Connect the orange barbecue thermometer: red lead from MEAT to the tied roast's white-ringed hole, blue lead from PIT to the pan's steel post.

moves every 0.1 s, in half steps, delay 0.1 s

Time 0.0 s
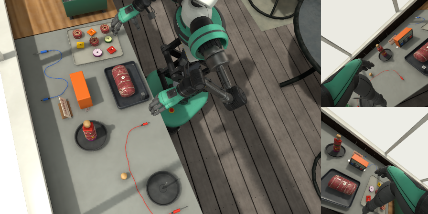C565 R486764468500600501404500471096t515488623i521606624m504606625r487607622l472604602e496733558 L531770377500600500596500527096t515512623i521394624m504394625r487393622l472396602e614780392

hold
B501501504
B504505513
B508510526
B512515540
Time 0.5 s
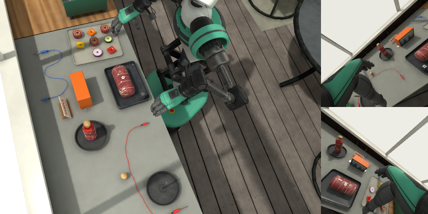C565 R487764465500600500405500469096t515488623i521606624m504606625r487607622l472604602e495733556 L534769376500600499596501530096t515512623i521394624m504394625r487393622l472396602e616780392

R500502491 B515519552
B518523561
B520526569
B522528575
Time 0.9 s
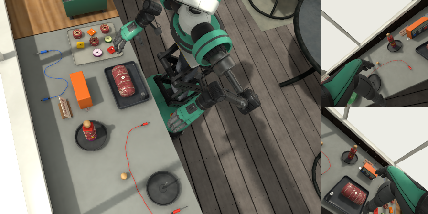C565 R492764440500600501411500454096t515488623i521606624m504606625r487607622l472604602e487733534 L552770359500600500590500544096t515512623i521394624m504394625r487393622l472396602e629780389

B522529578
B522529578
B521528576
B520526572
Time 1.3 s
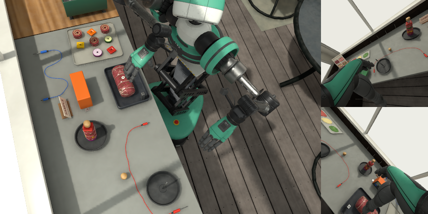C565 R507764407500600501424500436096t515488623i521606624m504606625r487607622l472604602e481733498 L584770341500600500577500563096t515512623i521394624m504394625r487393622l472396602e652780388

B519524565
B516521556
B513516545
B510511532
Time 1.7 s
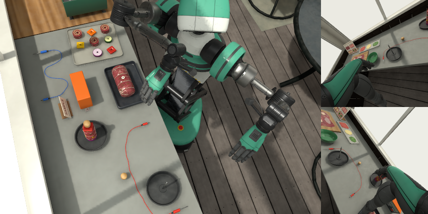C565 R524764383499600501436500423096t515488623i521606624m504606625r487607622l472604602e482733467 L612770333500600500565500576096t515512623i521394624m504394625r487393622l472396602e671780391

B506507519
hold
hold
hold
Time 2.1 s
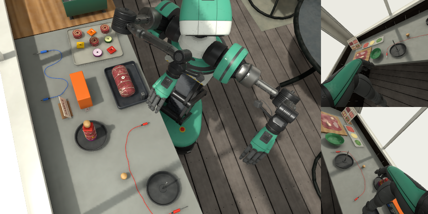C565 R529764378499600501440500420096t515488623i521606624m504606625r487607622l472604602e484733456 L619770331500600500561500579096t515512623i521394624m504394625r487393622l472396602e677780393

hold
hold
hold
hold
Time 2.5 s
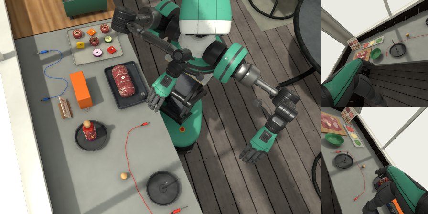C565 R529764378499600500440500420096t515488623i521606624m504606625r487607622l472604602e484733457 L619770332500600500561500579096t515512623i521394624m504394625r487393622l472396602e677780393

hold
hold
Ri499500500m500496500
Ri497500500m500476497r500484501l500495502
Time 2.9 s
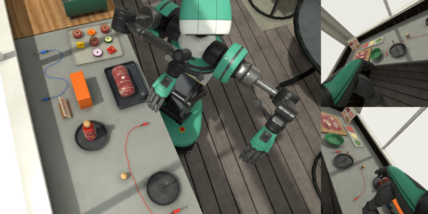C565 R529764378499600500440500420096t515488623i521606624m504606625r487607622l472604602e484733456 L619770332500600500561500579096t515512623i521394624m504394625r487393622l472396602e677780393

Ri496500500m501449480r500456492l502471507
Ri495500500m502444456r502437465l506442492
Rm502464456r503450448l507440464
Rm501486471r503476456l505465455
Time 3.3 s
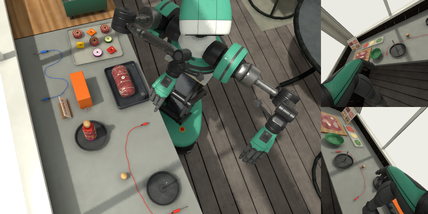C565 R529764378499600500440500420074t515488623i516605624m505550596r488551603l475560605e484733456 L619770332500600500561500579096t515512623i521394624m504394625r487393622l472396602e677780393

Rr501496478l501492466
Rm500499495l500501488
Rr500501496l501500494
hold
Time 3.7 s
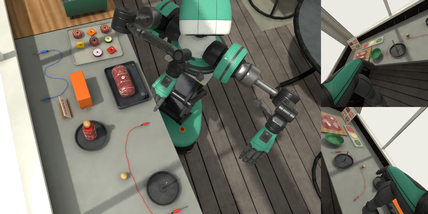C565 R529764378499600500440500420072t515488623i515605624m506544576r490540570l478539563e484733456 L619770332500600500561500579096t515512623i521394624m504394625r487393622l472396602e677780393

Rr500500498l500500498
R500500500499500498500t500503501i500491502r500500499l500500499
R496504497501504493500t500509502i500486502
R492510493502510483500t500511501i500484497
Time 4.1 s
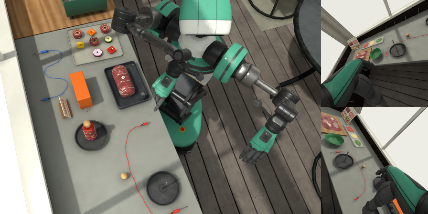C565 R529764378500600500440500420069t515489623i515601625m506544575r490540567l479539560e484734457 L619770332500600500561500579096t515512623i521394624m504394625r487393622l472396602e677780393

R482520489503520469500t500511500i500488493
R476526486502528455500t500509498i500489486
R471534484505534444500t500509493i501489485
R468538484510540440500t500512486i501490489
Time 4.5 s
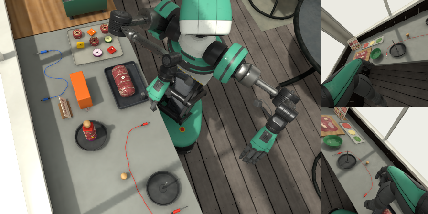C565 R526769375526597500430519431045t515503624i515582615m506544575r490540566l479539560e480739457 L619770332500600500561500579096t515512623i521394624m504394625r487393622l472396602e677780393

R467540482515546441500t500511484i501490495
R470540483520550445500t501511488
R472540483523552448500t501511494
R474540487528552452500t501511498i500495500
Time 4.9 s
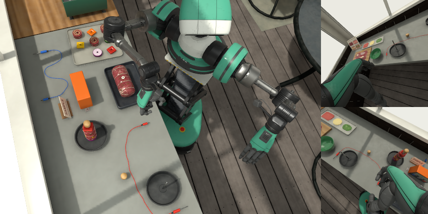C565 R521777372562578495427556461025t516517607i517571607m506544575r490540566l479539560e473750457 L619770332500600500561500579096t515512623i521394624m504394625r487393622l472396602e677780393

R475538489533554456500t500504500i500499500
R478538489535556460500t500504498i501492497m500500498r500500498l500500498
R479538491536558466500t500497500i500498500m500500499r499500500l500500499
R480538493541558470500t501502500l500500501
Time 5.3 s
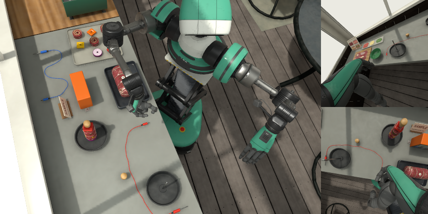C565 R517785369579558482442581505015t517525606i518566606m506544574r490540565l479539559e471758456 L619770332500600500561500579096t515512623i521394624m504394625r487393622l472396602e677780393

R484536495543558474500t500501500i500499501m500500501r500500501l500500501
R486536496543560478500t501512496i502489495m500500499r500501498l500500499
R486536499544562480500t500501500i500501500m500500501r501500500l501500500
R486534499546562483500t500500501
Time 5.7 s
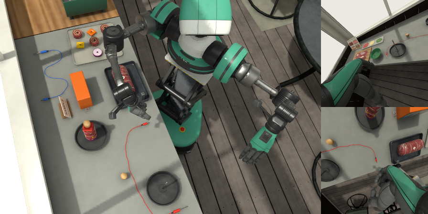C565 R514792367577552464469581550007t517530604i518560605m506544573r490540565l478539559e472762453 L619770332500600500561500579096t515512623i521394624m504394625r487393622l472396602e677780393

R488534500545560486500r500500501l500500501
R492534502544560489500
R493534504545562491500e501504497
R493532504546564492500
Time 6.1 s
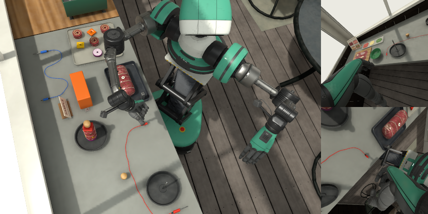C565 R511800367563560450506560580013t517527606i517567607m506544574r490540566l478539560e473765452 L619770332500600500561500579096t515512623i521394624m504394625r487393622l472396602e677780393

R494532506545564495500
R496532509545564495500
R496532509545564495500
R499532510544564496500
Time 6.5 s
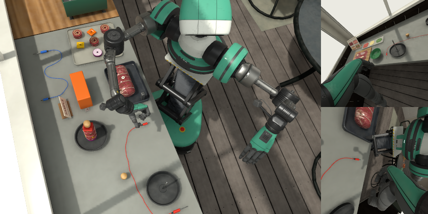C565 R509807368541575448547532583013t517527606i517567607m506544574r490540566l478539560e472766452 L619770332500600500561500579096t515512623i521394624m504394625r487393622l472396602e677780393

R499532510544564496500
R500532512544566496500
R500530512541566495500
R501530513541566495500
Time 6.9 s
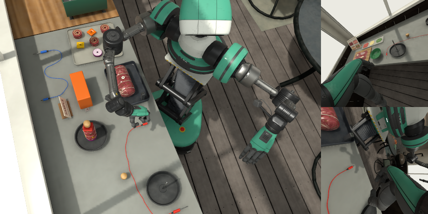C565 R508815370520589460581507558013t517527606i517567607m506544574r490540566l478539560e471768454 L619770332500600500561500579096t515512623i521394624m504394625r487393622l472396602e677780393

R499532514541566495500
R501532513538568495500
R502530515537568493500e482494526
R503530517536568491500
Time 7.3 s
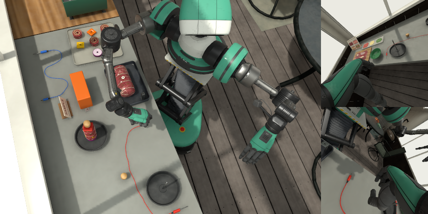C565 R508822374508598480599494512013t517527606i517567607m506544574r490540566l478539560e468769457 L619770332500600500561500579096t515512623i521394624m504394625r487393622l472396602e677780393

R503530517536568491500
R504532519534570490500
R502530520533570489500
R502530520531570485500
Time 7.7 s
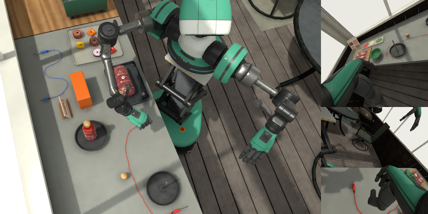C565 R508829378510599501592491461013t517527606i517567607m506544574r490540566l478539560e464768463 L619770332500600500561500579096t515512623i521394624m504394625r487393622l472396602e677780393

R504530519530572483500
R504532519528570484500
R503536517523562485500
R502540515520554486500
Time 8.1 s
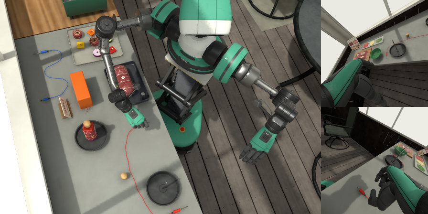C565 R509835383525596513560495420013t517527606i517567607m506544574r490540566l478539560e461765471 L619770332500600500561500579096t515512623i521394624m504394625r487393622l472396602e677780393

R502542512513540490500
R502538508508526493500
R500532504505512497500
R500522500
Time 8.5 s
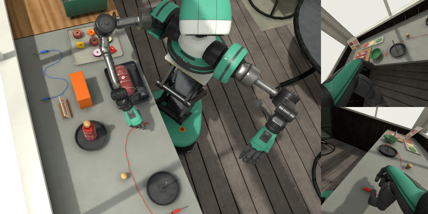C565 R510844385535593514537500407013t517527606i517567607m506544574r490540566l478539560e460764473 L619770332500600500561500579096t515512623i521394624m504394625r487393622l472396602e677780393

R500510500
hold
hold
R501500502
R505508502
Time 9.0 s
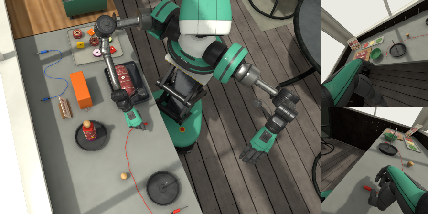C565 R510846385535593514537500407013t517527606i517567607m506544574r490540566l478539560e460765472 L619770332500600500561500579096t515512623i521394624m504394625r487393622l472396602e677780393

R509518504
R515530506498500501500
R517540509
R516542507
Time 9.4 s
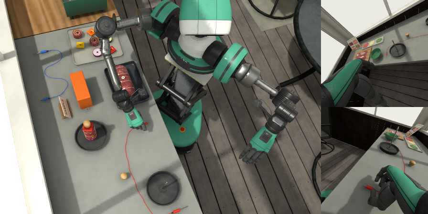C565 R512849386535593514537500407013t517527606i517567607m506544574r490540566l478539560e460766472 L619770332500600500561500579096t515512623i521394624m504394625r487393622l472396602e677780393

R509538504
R504528503
R500516500
R501510502
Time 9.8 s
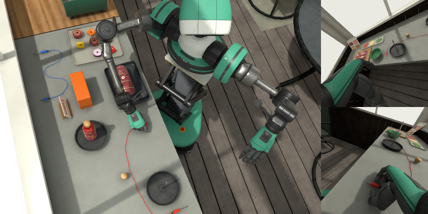C565 R514857387534593513537500407013t518527606i517567607m506544574r490540566l478539560e461770470 L619770332500600500561500579096t515512623i521394624m504394625r487393622l472396602e677780393

hold
hold
Rt499502501i500498500
Rt499504501i500496501
hold
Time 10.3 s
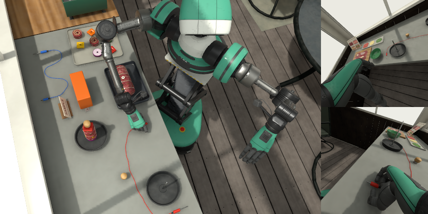C565 R514857387534593513537500407012t518528605i518566607m506544574r490540566l478539560e461770470 L619770332500600500561500579096t515512623i521394624m504394625r487393622l472396602e677780393

Ri500496501
Rt499503501i500495501
hold
Ri500495500
